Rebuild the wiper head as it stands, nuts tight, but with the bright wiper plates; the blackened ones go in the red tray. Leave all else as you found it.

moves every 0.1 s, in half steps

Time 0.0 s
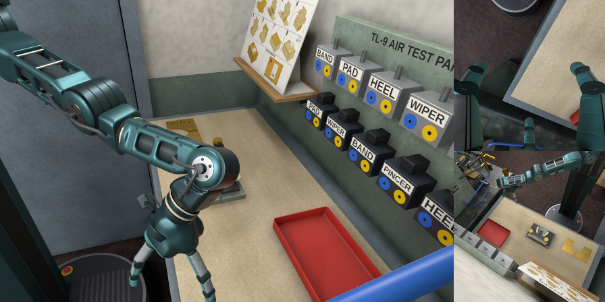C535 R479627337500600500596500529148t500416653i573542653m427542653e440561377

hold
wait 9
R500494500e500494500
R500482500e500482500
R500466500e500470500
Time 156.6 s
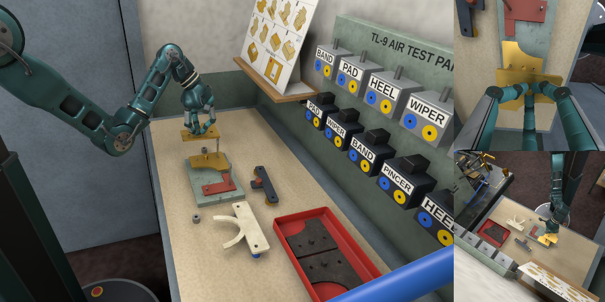C535 R480620454501600503401501514006t500489651i509505651m489506652e427601416

R541484404502500499500
R539484405503500497500
R537486409
R535486416502502499500
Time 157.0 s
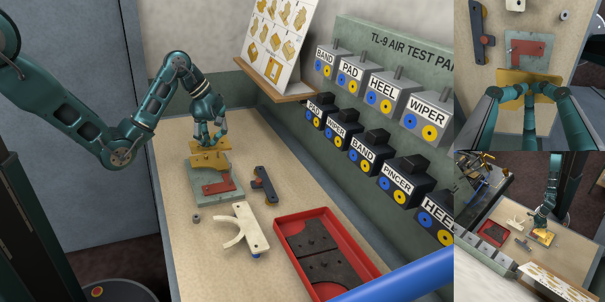C535 R489618434502600505401501514006t500489651i509505651m489506652e430604405

R532494427
R525512441502500499500
R515526460
R507530481
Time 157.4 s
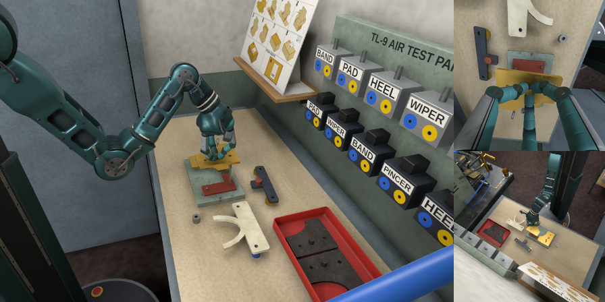C535 R494622423502600506401501515006t500489651i509505651m489506652e431606398

R502522493
R499510498
hold
R498496501
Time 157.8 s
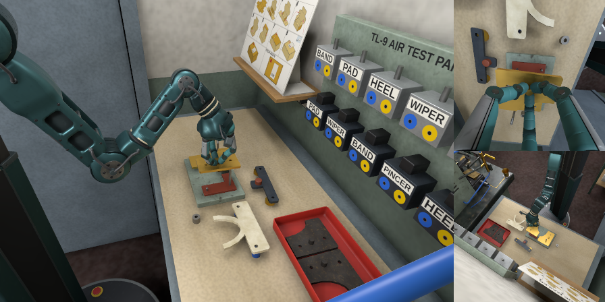C535 R494624423502600505401502515006t500489651i509505651m489506652e429607397

hold
Rt499536470i459477454m543474450
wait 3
R500496500504496499500
R502498499506494498500
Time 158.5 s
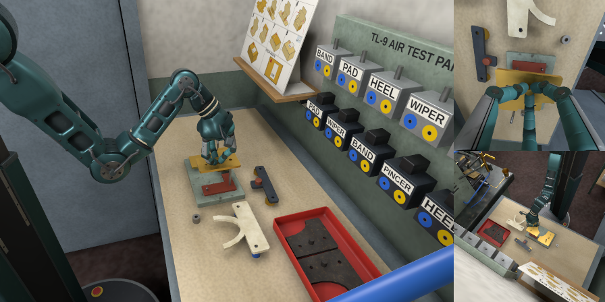C535 R494624423503600507401502513006t500489651i509505651m489506652e429607396

R500500497504496499500
R499502498t499536470i459477454m543474450
R499504498t499536470i459477454m543474450
R499506498t499536470i459477454m543474450
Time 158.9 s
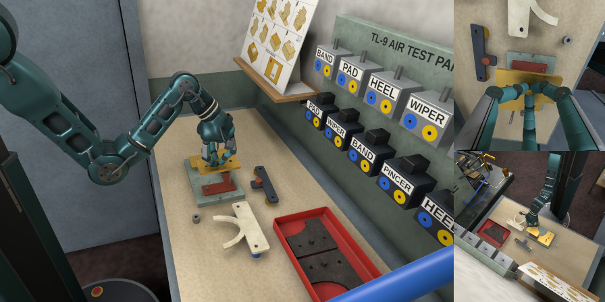C535 R494626423503600508401502512006t500489651i509505651m489506652e428608395

R499506498t499536470i459477454m543474450
Rt499536471i459477454m543474450
R500498500t499536471i459477454m543474450
Rt499536471i459477454m543474450
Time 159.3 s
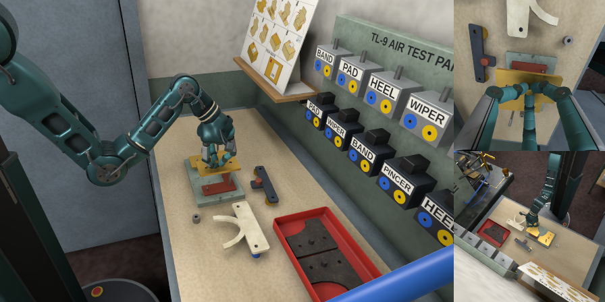C535 R494627422503600508401502512006t500489651i509505651m489506652e428608395

Rt499536471i459477454m543474450
Rt499536471i459477454m543474450
R499500498t499536471m543474450
R499514498t499536471m543474450
R499532498t499536471m543474450
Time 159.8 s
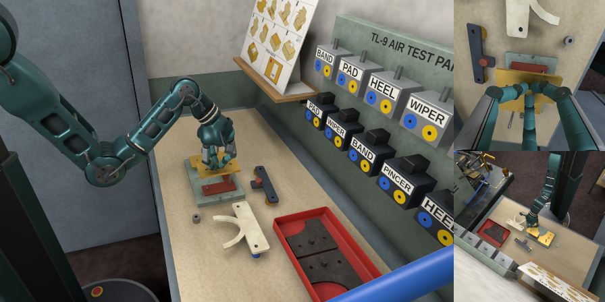C535 R494629422503600508401502512006t500489651i509505651m489506652e427609395

R499548498t499536471m543474450
R499558498t499536471i459477455m543473450
R499552498t499536471i459477455m543473450
R497540500t499536470i459477454m543473449
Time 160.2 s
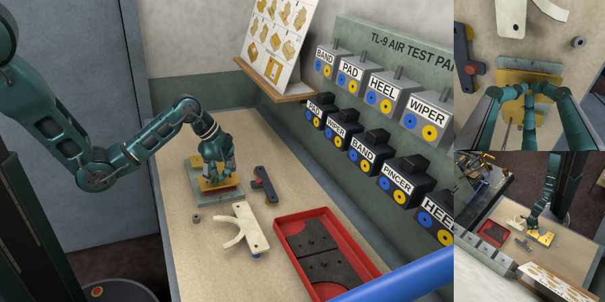C535 R494641422502600508401501512006t500489651i509505651m489506652e422611392

R497528500t499536470i459477454m543473449
R500518500t499536470i459478454m543473449
R500512500t499536471i459478455m543473449
R499512498500498500500t499536471i459478455m543473449
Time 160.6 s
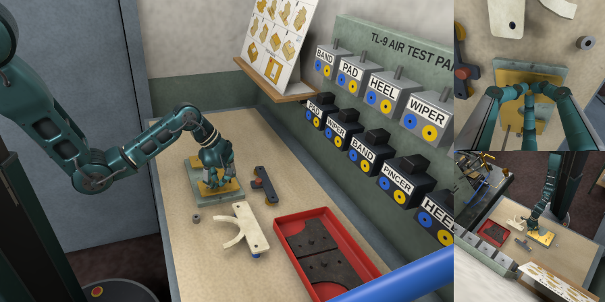C535 R494646422502600508401502512006t500489651i509505651m489506652e420611391

Rt499536471i459478455m543473449
Rt499536471i459478455m543473449
Rt499536471i459478455m543473449
Rt499536471i459478455m543473449
R500500500t499529480i466482469m536477465
Rt500511494i486493492m515491491
R500498500t500499500i500500501m500500501
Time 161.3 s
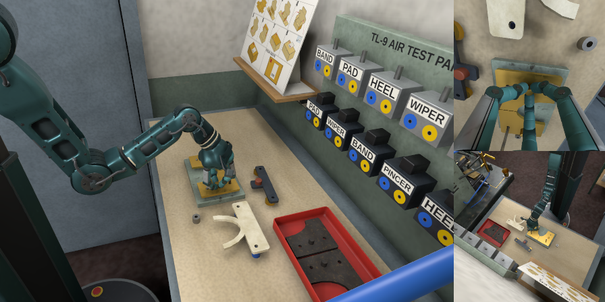C535 R494647422503600508401502511007t500489651i510506651m489507652e420611391

R500498500t500499500i501500500m499500500
R500494500t500499499i501501499m499501499
R500478500t500499499i501501499m499501499
R500458500t500495499i505503499m496502499
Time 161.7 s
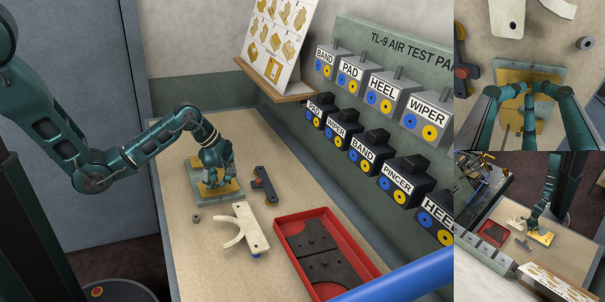C535 R494645422503600508401502511012t500486651i512507651m486508652e421611391

R500436500t500488501i511506501m491505500
R498418501
R497406505
R498402513498502501500
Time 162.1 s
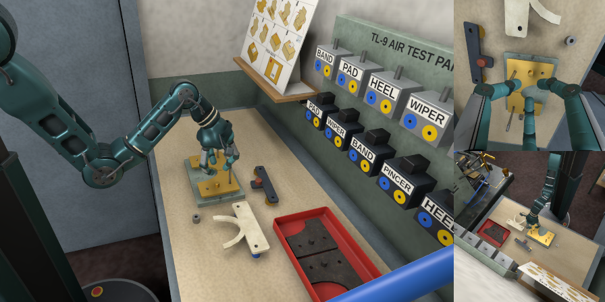C535 R494628423503600508401502511033t500475652i522513652m478512652e427609395

R495404531498504501500
R489418552497506503500
R484452575496508501500
R480488592496508501500
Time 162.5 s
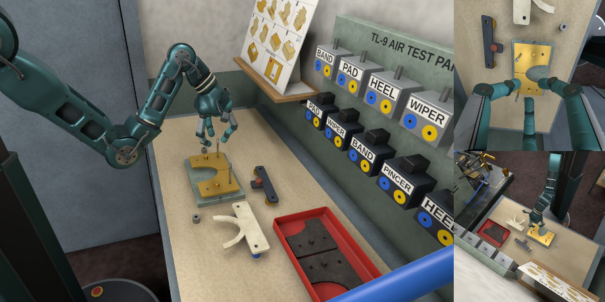C535 R492611433503600506401502515035t500474652i523513652m478513652e436602406

R478518596497510503500
R478538593497510503500
R481550591497508503500
R483554587498508501500
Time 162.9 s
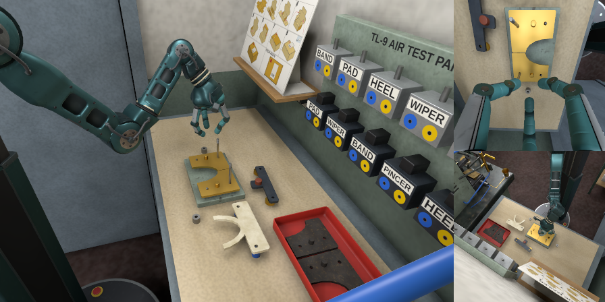C535 R487618454501600503402500522035t500474652i523513653m478513652e432599416

R481556585498508501500
R480556584497508500500
R483550578497508500500
R484546567500508500500
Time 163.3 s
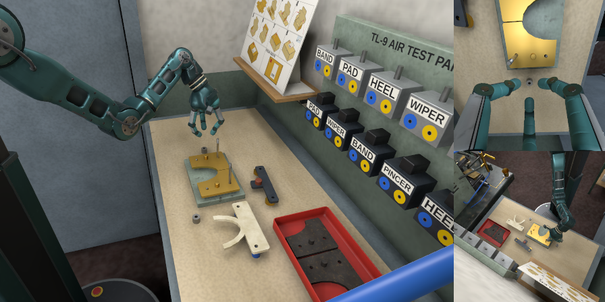C535 R482630472501600500404500528035t500474652i523513653m478513652e430594426

R488548550500506500500
R492552533500504500500
R496548520
R498538507
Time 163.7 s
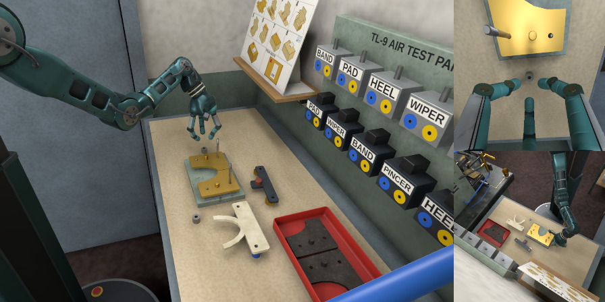C535 R480641481500600500405500531035t500474652i523513653m478513652e429591430

R500520500
hold
hold
hold
R500500500
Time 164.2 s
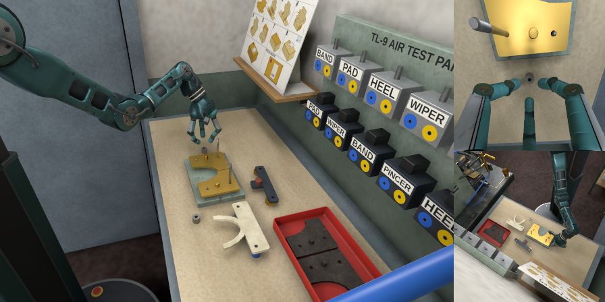C535 R480644481500600500405500531035t500474652i523513653m478513652e429591430

hold
hold
R500514500
R499528498
R499540498
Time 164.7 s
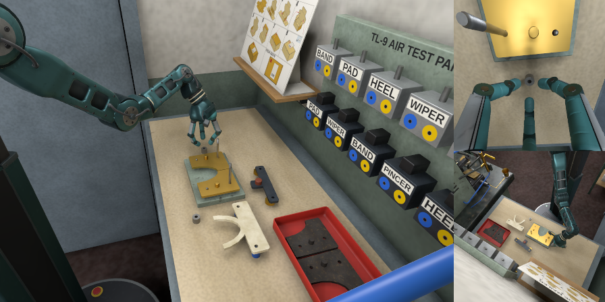C535 R480647481500600500405500531035t500474652i523513653m478513652e429592430

R500542500
R500534500
R500524500
R500512500
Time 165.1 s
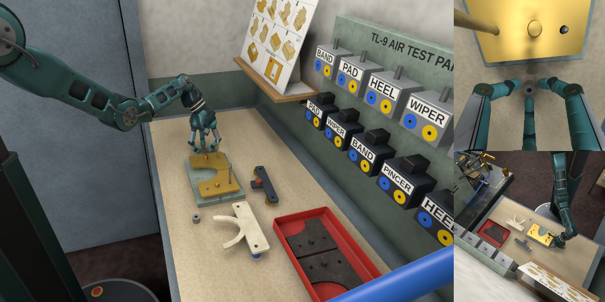C535 R480654481500600500405500531035t500474652i523513653m478513652e429592430

hold
R499500498
hold
Rt500502500i498499500m502499500
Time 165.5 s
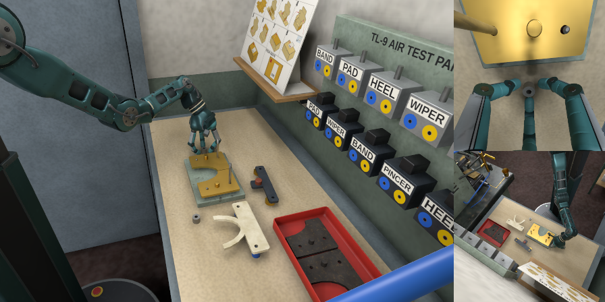C535 R480655480501600500405500531035t500474652i523513653m478513652e429592430

Rt500508500i493496500m507496500
Rt500501500i498499500m501499500
Rt500504499i494496498m506497498
Rt500504500i497498500m503498500
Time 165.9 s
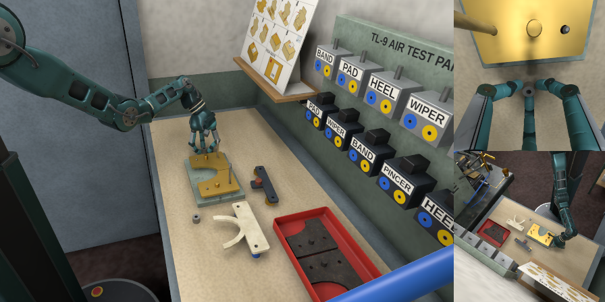C535 R480655480501600500405500531026t500478652i518511652m482511652e429592430

Rt500504500i496498500
Rt500504501m502499501
Rt500501499i498499499m501499499
Rt500504498i494497497m505497497
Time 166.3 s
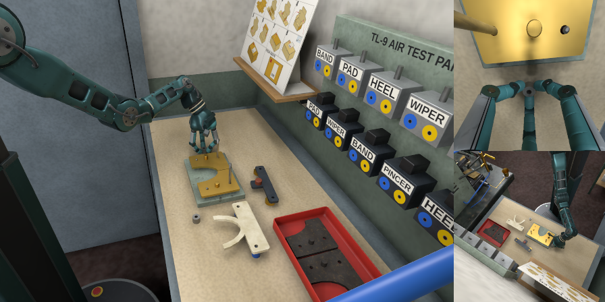C535 R480655480501600500405500531019t500482652i515509652m484509652e429592430

Rm506497497
R500498500t500505498i494497497
R500484500
R502464499
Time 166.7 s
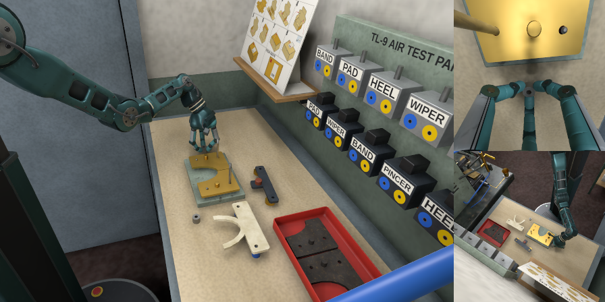C535 R480652481501600500405500531017t500483652i514508652m485509651e429592430

R503444497
R505430493
R513420481498498501500
R522418467498496501500t500505498i494496497m506496497
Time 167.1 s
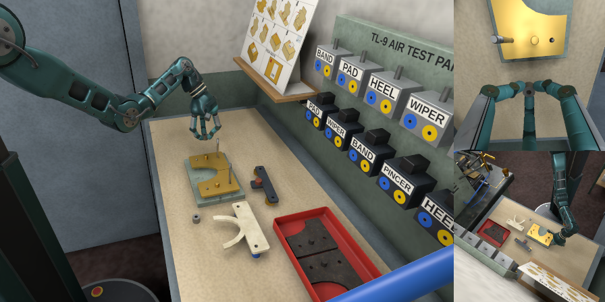C535 R482637478500600500405500530017t500483652i514508652m485509651e430592429

R530428452500494500500t500506498i493496497m507496497
R535442443500492500500t500507497i492495496m508495496
R535454443500492500500
R532466451498494501500
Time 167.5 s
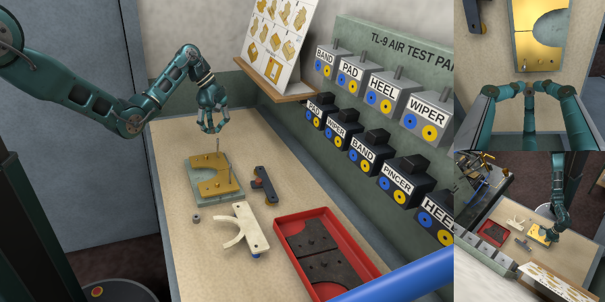C535 R490624466500600501403500525016t500483652i514508652m485508651e434593424

R525478462498496501500
R520488472500496500500
R513506481
R505518490
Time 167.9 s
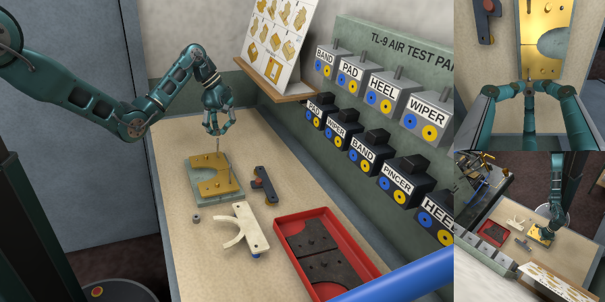C535 R494624461500600500403500523016t500483652i514508652m485508651e436594421

R502516496
hold
hold
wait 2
R499502498
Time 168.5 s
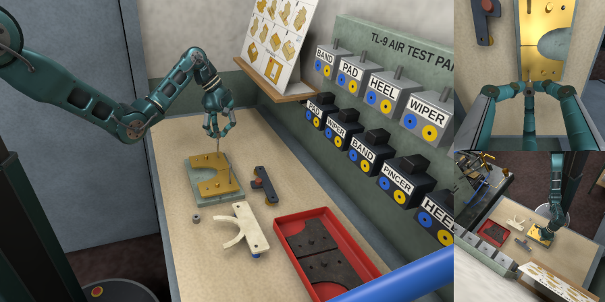C535 R494625460500600500403500523016t500483652i514508652m485508651e436595420

R499506498
R500508500
R500508500
R500508500
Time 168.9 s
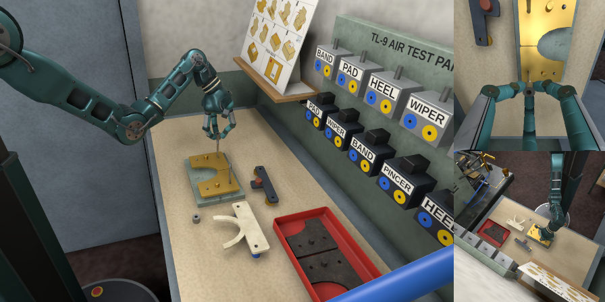C535 R494627460500600500403500523016t500483652i514508652m485508651e435595420

R500508500
R500506500
hold
hold
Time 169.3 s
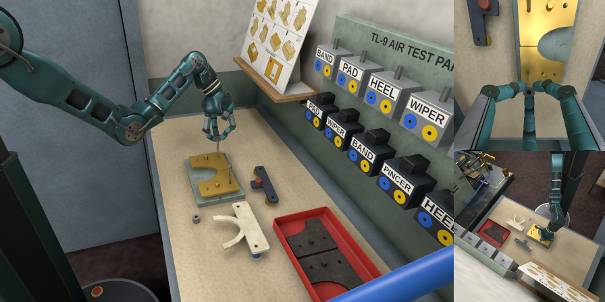C535 R494628460500600500403500523016t500483652i514508652m485508651e435596419

hold
R500516500
R500534500
R500550500
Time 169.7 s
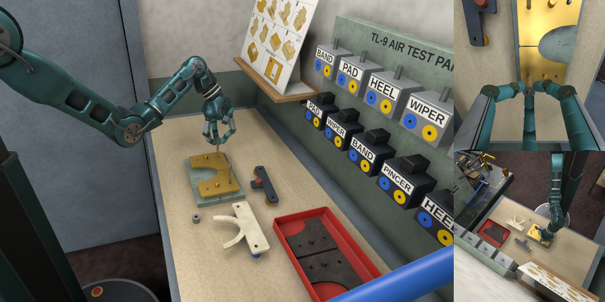C535 R494633460500600500403500523016t500483652i514508652m485508651e434596419

R499560498
R499556498
R500546500
R500532500
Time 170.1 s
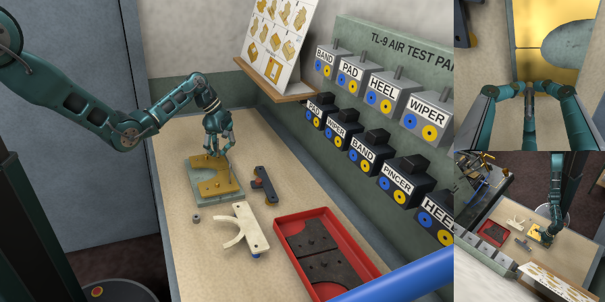C535 R494644460500600500403500523016t500483652i514508652m485508651e432599417

R500520500
R500508500m507495497
hold
hold
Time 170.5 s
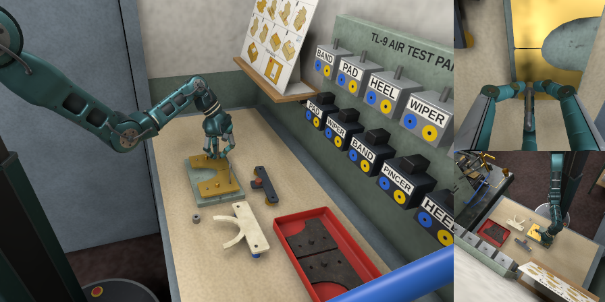C535 R494646460500600500403500523016t500483652i514508652m485509652e432599416

Rt500505498i494496498m505496498
Rt500502499i498499499m502499499
R500498500t500499500i501500500m499500500
R500494500t500499500i501501500m499501500
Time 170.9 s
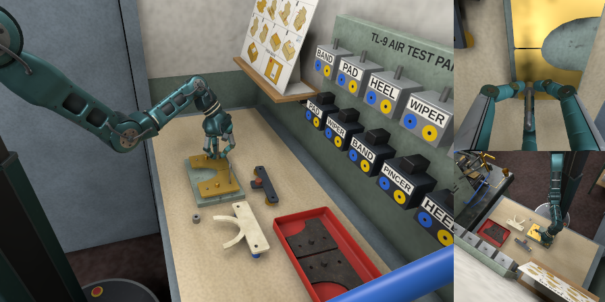C535 R494646460500600500403500523019t500482652i515509652m484509652e432599416

R500478500500496500500t500498500i502501500m498501500
R500460500500492500500t500498500m498501500
R500440497500486500500t500495500i505503500m496503500
R500422494500484500500t500495500i505503500
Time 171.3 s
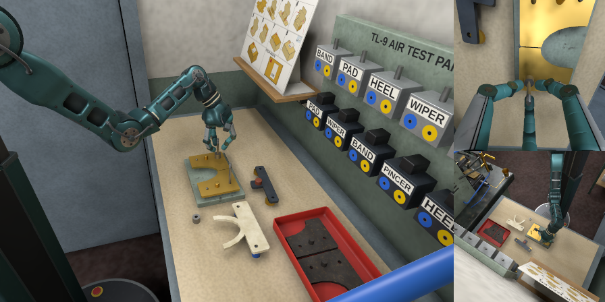C535 R494635460500600500401500515026t500478652i518511652m481511652e433598416

R499410490500484500500t500496500m497502500
R495406483498484501500m498501500
R491410465t500499500
R488424447500502500500i501501500
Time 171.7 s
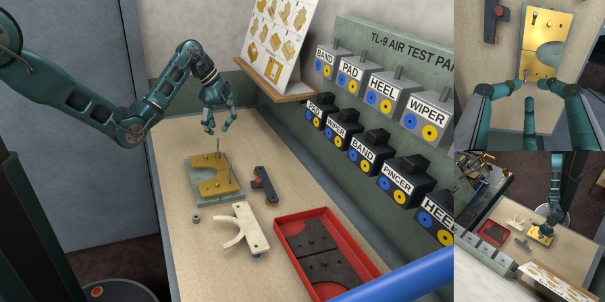C535 R492616454501600500400500507032t500475652i521512652m479512652e436596417

R485456428500516500500
R482488415498528501500
R482516415498532501500
R483534422498534501500
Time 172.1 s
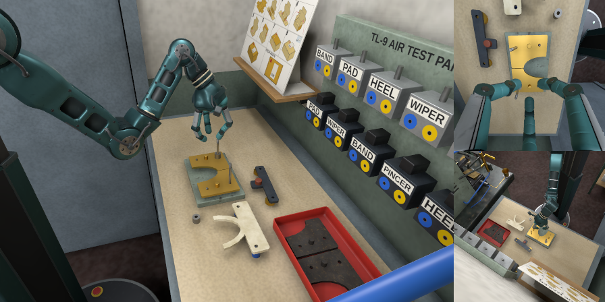C535 R489614437501600501404500527033t500475652i522513652m479512652e435600411

R484544429498536501500
R485546434498536501500
R485548434498536501500
R485548434500534500500
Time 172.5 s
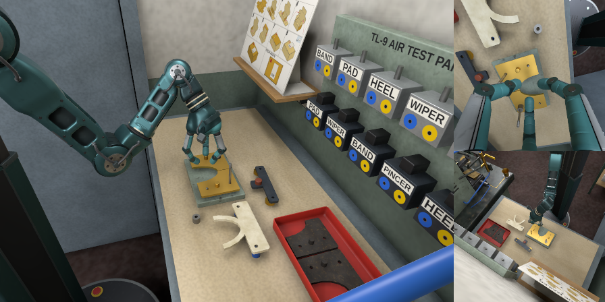C535 R485625422500600500415500552033t500475652i522513652m479512652e428606402

R486550432500534500500
R486550432500536500500
R486548435497536500500
R486546435497534500500
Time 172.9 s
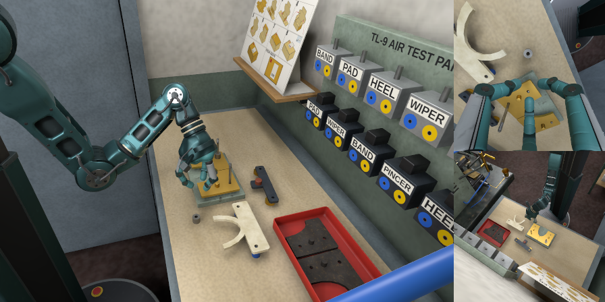C535 R483635407500600500432500573033t500475652i522513652m479512652e421611393

R486544441500530500500
R488538450500526500500
R491528463500520500500
R495518473500514500500
